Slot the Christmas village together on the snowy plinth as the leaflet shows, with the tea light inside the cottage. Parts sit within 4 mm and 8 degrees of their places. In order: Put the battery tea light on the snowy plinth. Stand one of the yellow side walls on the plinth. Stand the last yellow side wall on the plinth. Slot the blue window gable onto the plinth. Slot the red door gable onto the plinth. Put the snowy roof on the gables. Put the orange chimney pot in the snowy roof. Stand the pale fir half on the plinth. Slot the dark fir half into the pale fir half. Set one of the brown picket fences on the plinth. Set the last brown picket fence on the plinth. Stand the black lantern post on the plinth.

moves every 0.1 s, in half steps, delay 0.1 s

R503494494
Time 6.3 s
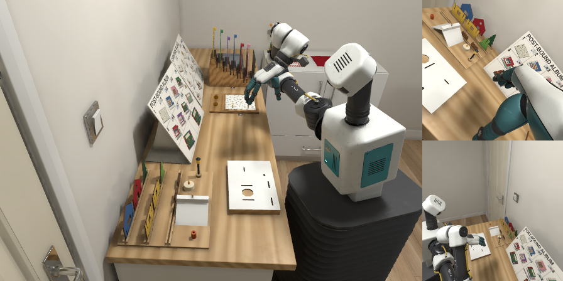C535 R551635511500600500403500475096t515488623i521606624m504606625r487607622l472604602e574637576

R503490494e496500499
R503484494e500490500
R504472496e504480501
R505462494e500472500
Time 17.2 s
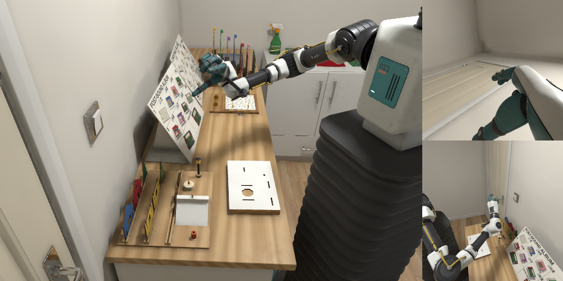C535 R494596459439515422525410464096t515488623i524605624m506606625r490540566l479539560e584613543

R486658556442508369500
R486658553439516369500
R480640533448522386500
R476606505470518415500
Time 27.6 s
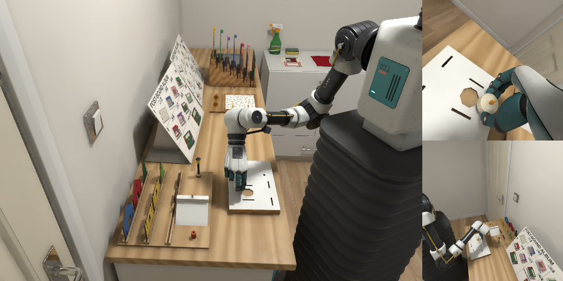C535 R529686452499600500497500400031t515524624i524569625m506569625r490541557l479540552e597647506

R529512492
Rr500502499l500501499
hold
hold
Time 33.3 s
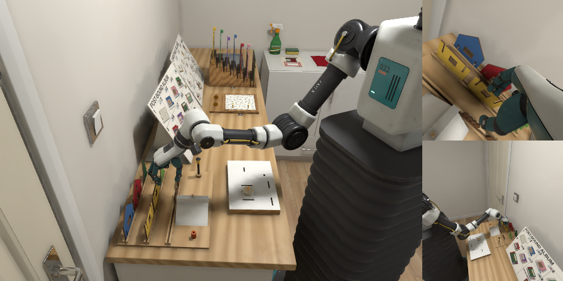C535 R464674444500600499401500484044t515517625i524577626m506576625r490540566l479539559e565640464

R454498493501528501500
R479498496501516501500
hold
hold
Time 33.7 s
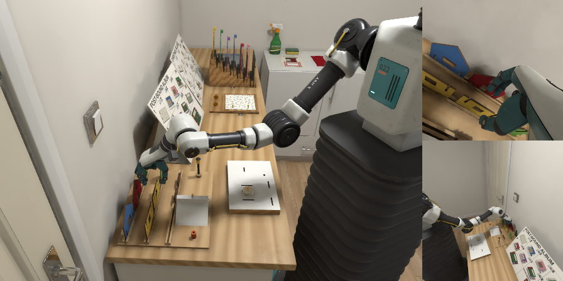C535 R454674443500600500400500504044t515517625i524577626m506576625r490540566l479539559e557633459

hold
hold
hold
hold
hold
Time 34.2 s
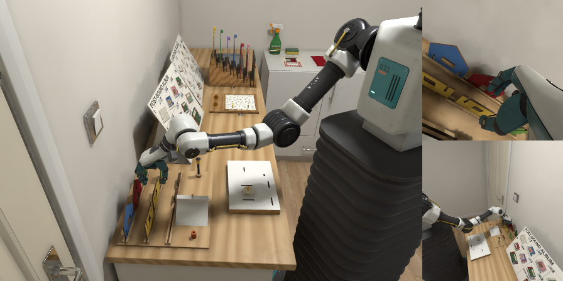C535 R454674443500600500400500504044t515517625i524577626m506576625r490540566l479539559e557633459

R504494498
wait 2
R503498500
R503500500t500506500i500493500m500495500
R501508501t500512500i500487500m500488500
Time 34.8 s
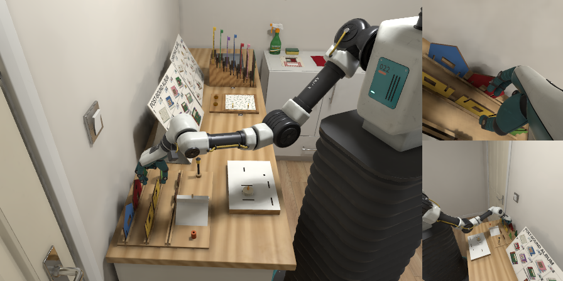C535 R455674443500600500400500504044t515517625i524577626m506576625r490540566l479539559e557633459

R503518503t500512500
R503520503t500505500m500495500
R501516501t500501500i500498500m500499500
R501516499t500504498i499497499m500498499r500500499
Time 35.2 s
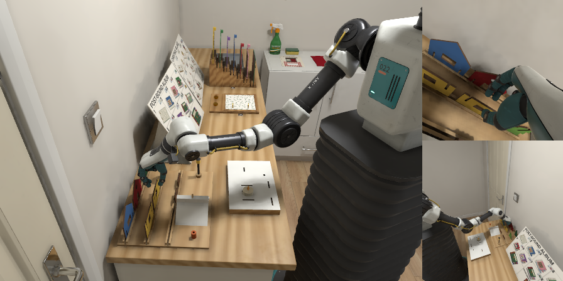C535 R455677444500600500400500504021t515529625i524564626m506565625r490540566l479539559e557633459

R501520499t500502500i500499500m500497500r499500500
R504520498t500504499i500498499m500498499r500500499
R503514500t500507498i500496499m500497499r500500498l500501498
R503506500t499500500i500501500m500500501r500500501l500501500
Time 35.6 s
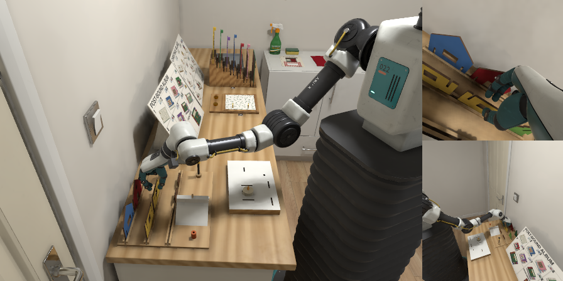C535 R454681444500600500400500504017t516531624i524562625m506564625r490540566l479539559e557633459

Rr500500501l500500501
Rm500501501
Rt500498501
hold
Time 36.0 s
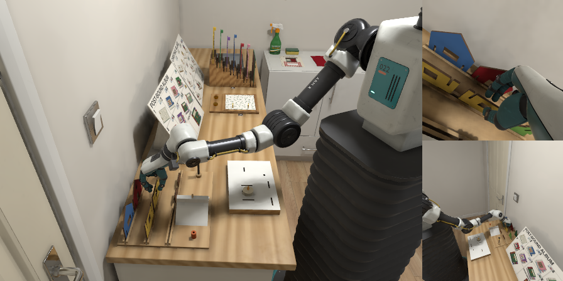C535 R454682444500600500400500504018t515531624i524563625m506563625r490540566l479539560e557633459

hold
Rt500505500i500496500m500495500
hold
Rt500505500i500495500m500495500
Rt500505500i500495500m500495500
Rt500504500i500495500m500495500
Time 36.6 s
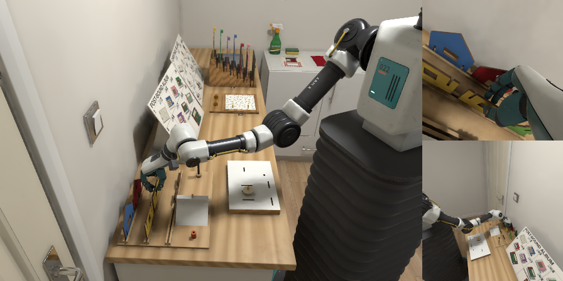C535 R454682444500600500400500504008t515536624i524559625m506558625r490540566l479539560e557633459

Rt500505500i500495500m500495500
Rt500505500i500495500m500495500
Rt500503499i499499499m500498499
Rt501509496i499497498m499496497r500500498l500500498
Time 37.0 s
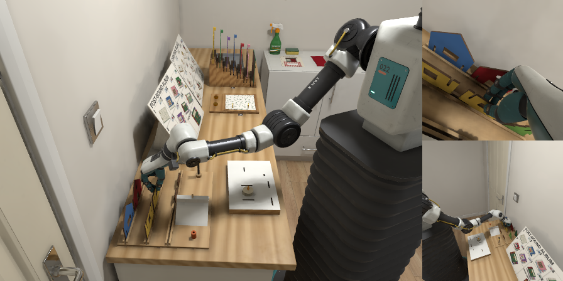C535 R454682444500600500400500504001t515538625i524554626m507554626r490540566l479539560e557633459

Rt502515494i498495497m499494496r500500497l501500497
R503492497t502516493i499493497m499493496
R506468497499498501500t502515494r500500497l501501497
R513442498499494501500r500500497
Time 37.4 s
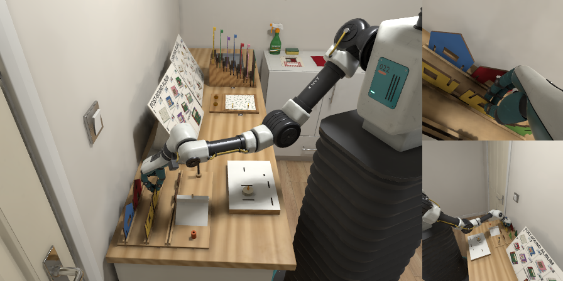C535 R454682444500600500400500504000t515540624i524554625m506554625r490540563l479539557e557633459

R534426499499482501500l501500498
R558424500501468501500r500500497l500500498
R572438499501460501500
R576450498501456501500t501514495r500501497l500500498
